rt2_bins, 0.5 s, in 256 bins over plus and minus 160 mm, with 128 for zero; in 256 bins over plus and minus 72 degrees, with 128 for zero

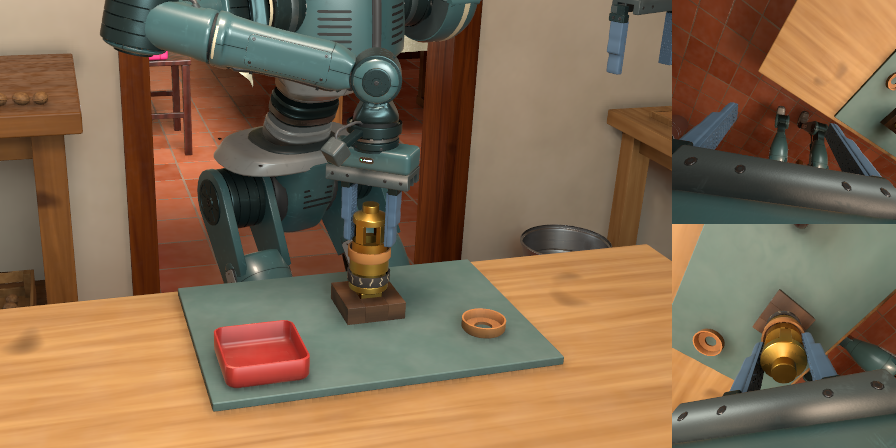R 456 -239 123, 0 0 -100, -85 -52 0, 45. L 511 211 312, 0 0 -100, 0 -100 0, 110. Base. Camera 1346 -964 605, -74 56 -38, 59 81 3

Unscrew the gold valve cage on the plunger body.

0 128 127 128 127 129 231 176 128 128 128 128 128 128 0 128 128 128
